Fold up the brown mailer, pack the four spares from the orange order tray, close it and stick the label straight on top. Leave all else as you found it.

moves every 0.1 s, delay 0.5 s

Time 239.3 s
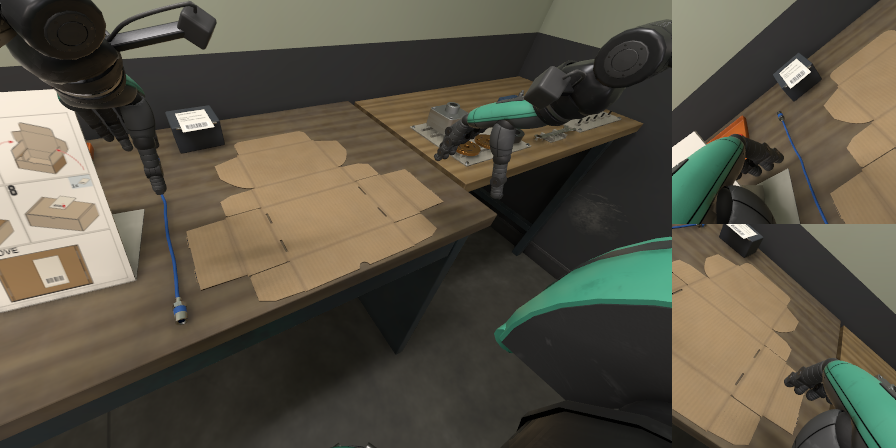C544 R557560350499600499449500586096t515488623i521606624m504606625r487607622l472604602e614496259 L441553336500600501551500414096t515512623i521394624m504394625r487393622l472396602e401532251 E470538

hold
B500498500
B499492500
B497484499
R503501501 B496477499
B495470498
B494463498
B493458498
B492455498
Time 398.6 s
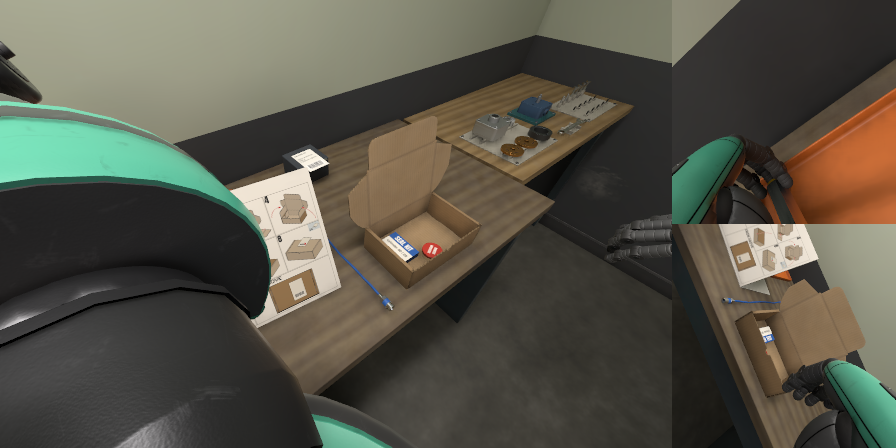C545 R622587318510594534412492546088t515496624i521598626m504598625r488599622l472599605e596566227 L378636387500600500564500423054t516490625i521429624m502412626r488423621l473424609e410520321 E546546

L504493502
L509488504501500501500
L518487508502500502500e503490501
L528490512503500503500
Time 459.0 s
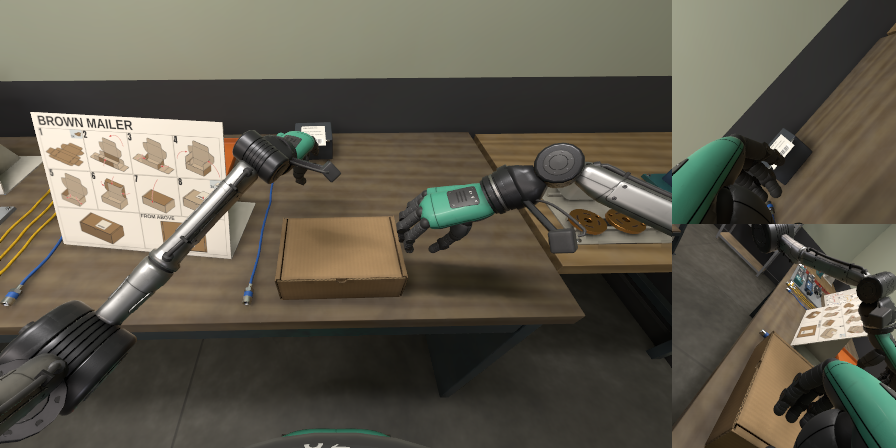C547 R537595331484598509401483500029t515524624i521567625m504569625r487569621l473573609e620551262 L482593382501592539477539411047t515477624i521399625m504430625r487425622l472422610e424583279 E500546

R495502514499501499500 L497500510507493497500i500511500
R497502506 Li500510500
Li500512500
Lt500490497i500505499m500503499
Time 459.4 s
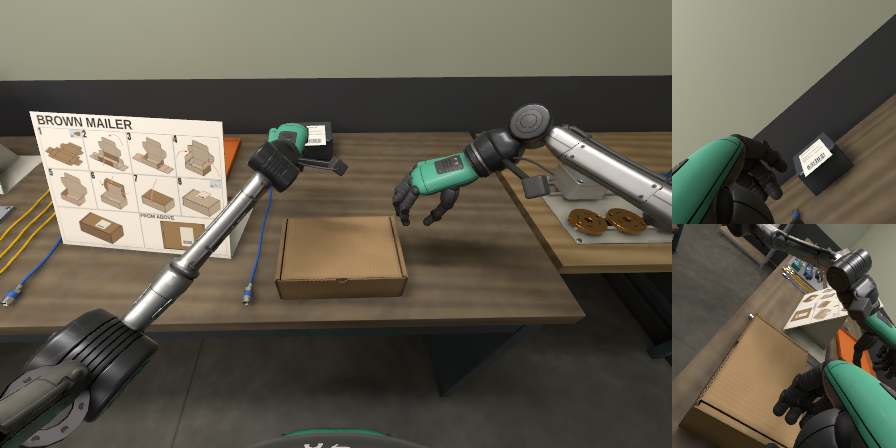C547 R537594345490599502401489503026t515526624i521567626m504567625r487568621l473571609e611554275 L479591392498584555498555416038t515474624i521409626m504432625r487427622l472425609e430586277 E500546

Lt502474491i500511497m500507498
Lt500502500i500504500m500499500
hold
B503499500
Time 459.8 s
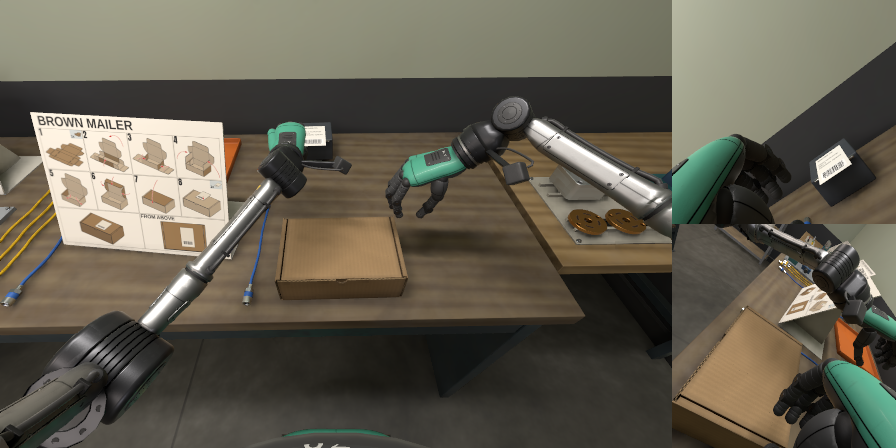C547 R535595350491600500401491505026t515526624i521567625m504568625r487568621l473570609e606555281 L478591396496579561507561421032t515474624i521423626m504432625r487431622l472429610e435587277 E500546

B510498501
B517498501
L500502504 B524497500
B530495500
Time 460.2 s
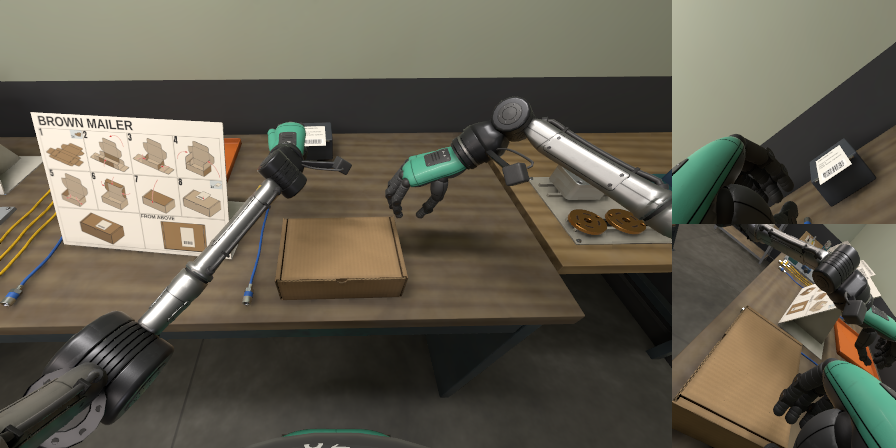C547 R535595350491600501401491505026t515526624i521567625m504568625r487568621l473570609e606555281 L478591396496579561506561421014t516463621i521432625m504435624r487431622l472429610e435587277 E500546

B534494500
B536495501
B536495501
R499499500 B534495500
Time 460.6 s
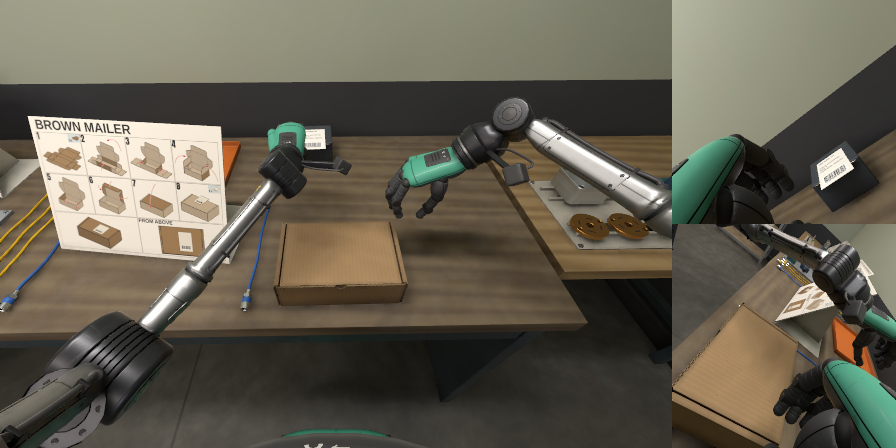C546 R535595351491600501401491505026t515526624i521567625m504568625r487568621l473570609e606555281 L478590396496579561506561421028t515475624i521432625m504431625r487431622l472429610e434587277 E500546

B530495500
B524496500
B517497500
B509499500
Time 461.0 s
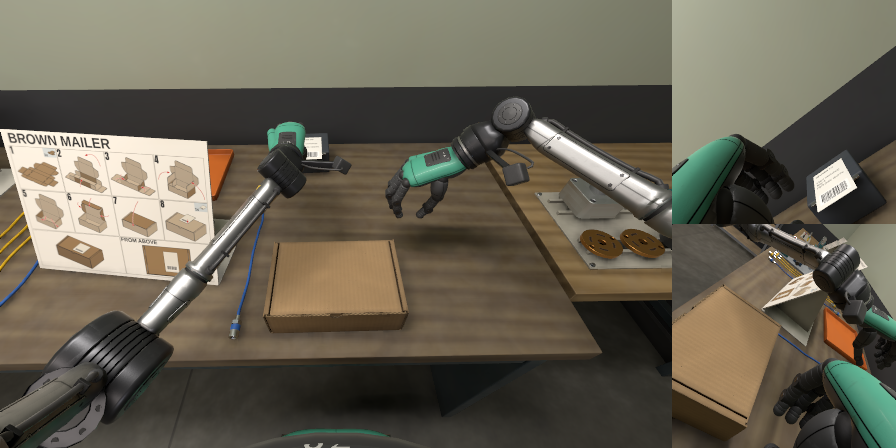C547 R535595350491600501401491505026t515526624i521567625m504568625r487568621l473570609e605555279 L478591396496579561506561421028t515475624i521432625m504431625r487431622l472429610e434587275 E500546

hold
L499498497501500500500
hold
hold
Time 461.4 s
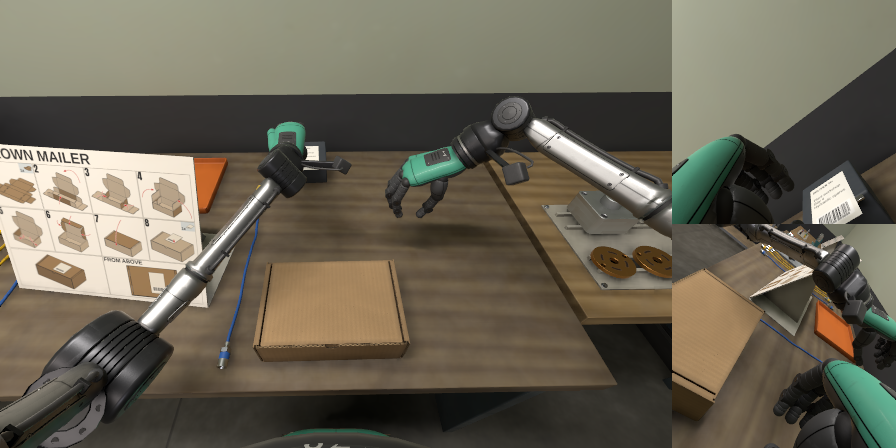C547 R535595350491600500401491505026t515526624i521567625m504568625r487568621l473570609e606555279 L478591396496579561506561421028t515475624i521432625m504431625r487431622l472429610e434587275 E500546

hold
hold
hold
hold
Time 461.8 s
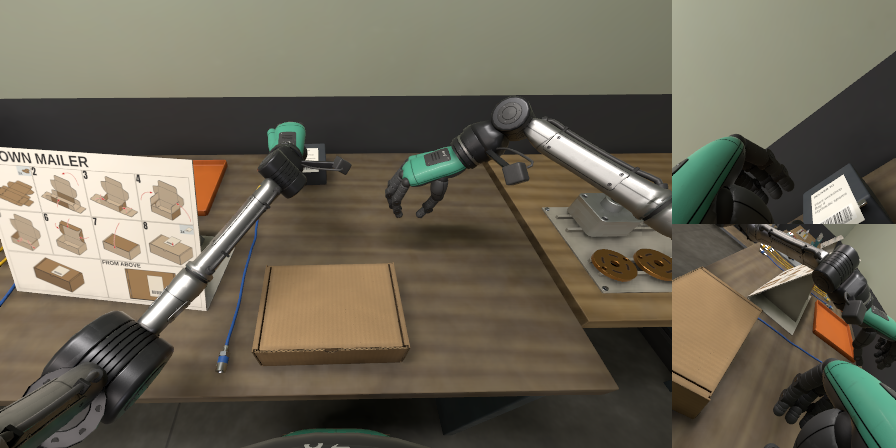C547 R535595351491600501401491505026t515526624i521567625m504568625r487568621l473570609e606555282 L478591396496579561506562421028t515475624i521432625m504431625r487431622l472429610e435587278 E500546

L500510501503500500500e497500499
L501523504506500501500e496501497
L501536507509500501500e502505494
L501541508511500501500e511508493
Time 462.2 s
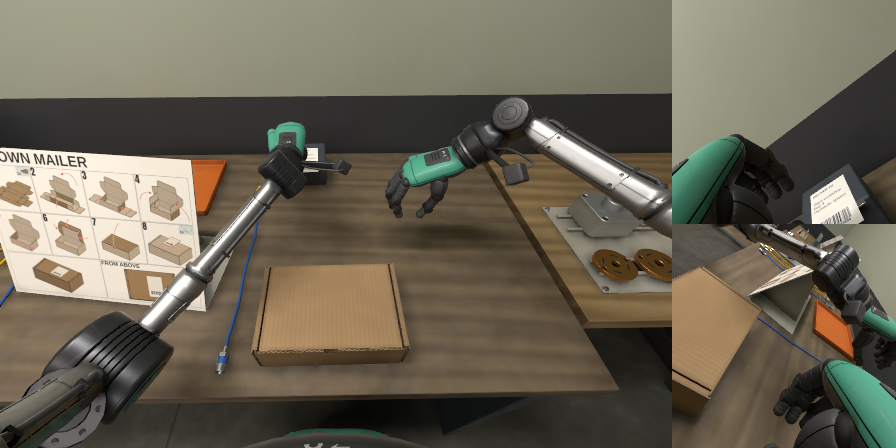C547 R535595350491600501401491505026t515526624i521567625m504568625r487568621l473570609e606555281 L478591396496579561506561421028t515475624i521432625m504431625r487431622l472429610e435587277 E500546

L502539509511500501500
L502531511511501501500
L501518513509501500500
L500507515508501500500
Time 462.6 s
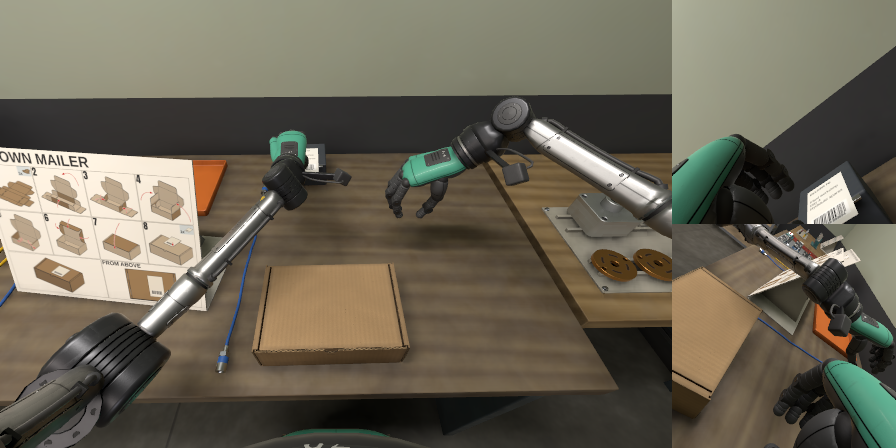C547 R535595350491600501401491505026t515526624i521567625m504568625r487568621l473570609e606555281 L478597398495575566506566425028t515475624i521432625m504431625r487431622l472429610e434587277 E500546

L500501515507500500500
L499501512505500500500
L500499506
L500499502
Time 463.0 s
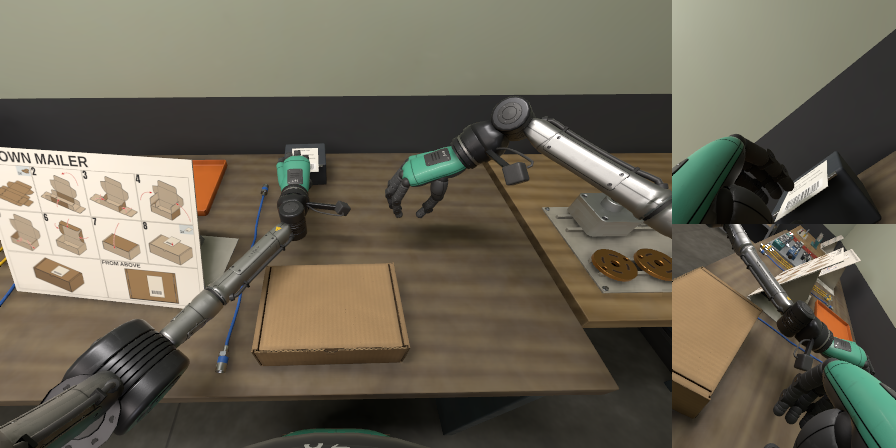C547 R535595350491600501401491505026t515526624i521567625m504568625r487568621l473570609e606555281 L478612402494564576504577436028t515475624i521432625m504431625r487431622l472429610e440589276 E500546

hold
hold
L499501500
L499502501
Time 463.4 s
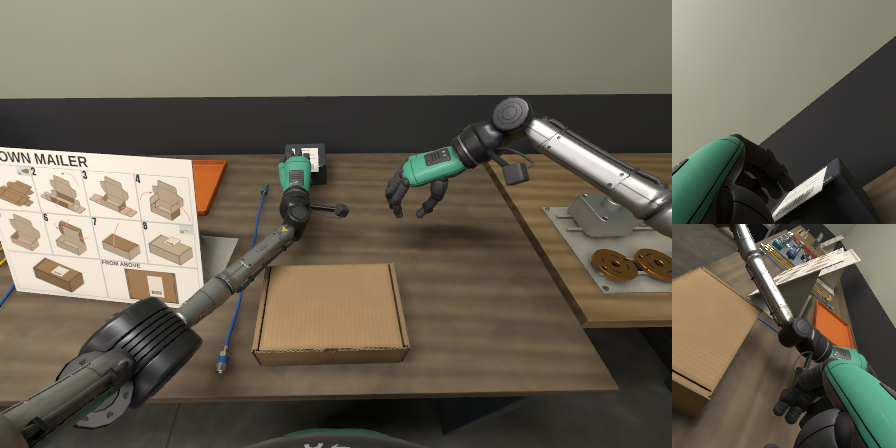C547 R535595350491600501401491505026t515526624i521567625m504568625r487568621l473570609e606555281 L478613408494558582504582442028t515475624i521432625m504431625r487431622l472429610e443585281 E500546

hold
hold
L500500500
hold
hold
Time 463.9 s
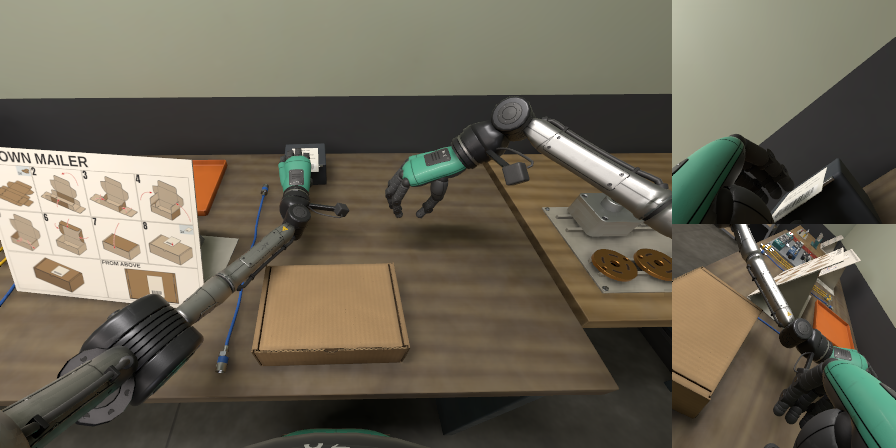C547 R535595350491600501401491505026t515526624i521567625m504568625r487568621l473570609e606555281 L478613409495558582504582443028t515475624i521432625m504431625r487431622l472429610e444584282 E500546

Lt500498500i500503500m500502500r500503500l500503500
Lt500496500i500505500m500504500r500505500l500506500
Lt500496500i500506500m500504500r500505500
Lt500496500i500506500m500504500r500505500l500506500
Lt500497500i500506500m500504500r500505500l500506500
Lt500497500i500506500m500504500r500505500l500506500
Lt500497500i500506499m500504500r500505500l500506500
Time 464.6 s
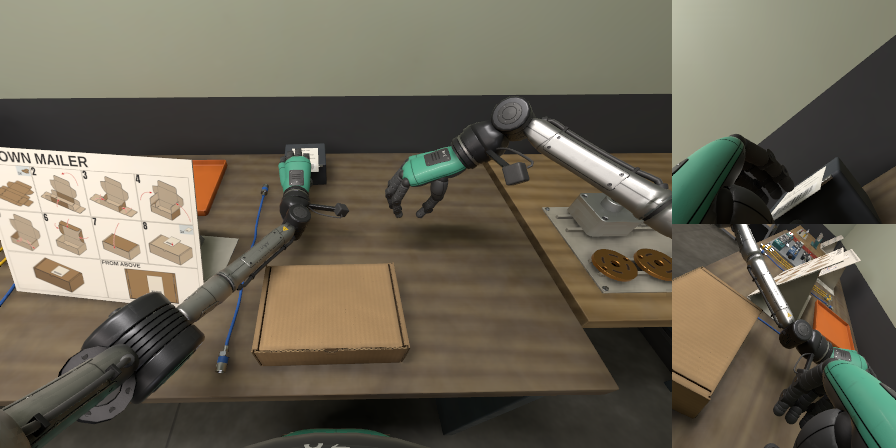C547 R535595350491600501401491505026t515526624i521567625m504568625r487568621l473570609e606555281 L478613409494558582504582442026t515474624i521433626m504432625r487433622l472431610e444584282 E500546

Lt500496500i500506499m500504500r500506500l500506500
Li500505500m500504500r500506500l500506500
Lt499496500i500504500m500505500r500506500
Lt499496500i500499500m500505500
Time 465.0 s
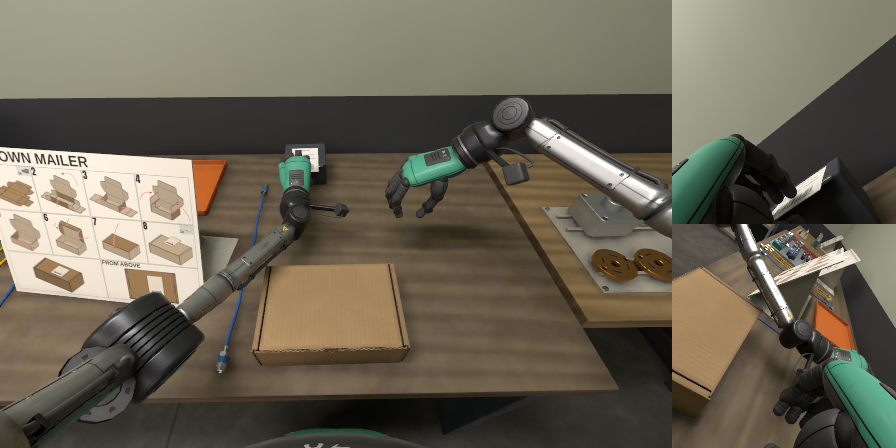C547 R535595350491600501401491505026t515526624i521567625m504568625r487568621l473570609e606555281 L478613409494558582504582442015t515469624i521441626m504437625r487439622l472438610e444584282 E500546

Lt500496500m500505500
Lt500495500m500505500
Lt500496500m500501500
Lt500495498i500503499m500501499r500503500l500502500
